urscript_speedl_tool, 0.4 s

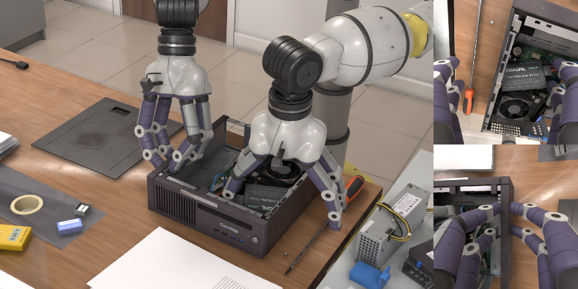R -75 849 1222, -1 93 -37, -84 19 51, 10, tips 30 -18 233, 29 18 232, -29 21 233, -29 -7 232. L 163 878 1118, 4 100 6, -95 2 31, 202, tips 29 115 235, 29 -115 234, -29 -116 235, -29 115 235. Camera 930, 1 55 84, 100 -2 0

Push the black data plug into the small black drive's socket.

speedl(in_tool([0.000, 0.000, 0.000, 0.00, 0.00, 0.00]), a=5) # right
rq_move(255) # right
set_thumb([0.000, 0.000, 0.000]) # right
set_index([0.000, 0.000, 0.000]) # right
set_middle([0.000, 0.000, 0.000]) # right
set_ring([0.000, 0.000, 0.000]) # right
speedl(in_tool([-0.011, 0.004, 0.005, -0.01, -0.02, -0.10]), a=5) # left
rq_move(0) # left
set_thumb([0.000, 0.000, 0.000]) # left
set_index([0.000, 0.000, 0.000]) # left
set_middle([0.000, 0.000, 0.000]) # left
set_ring([0.000, 0.000, 0.000]) # left
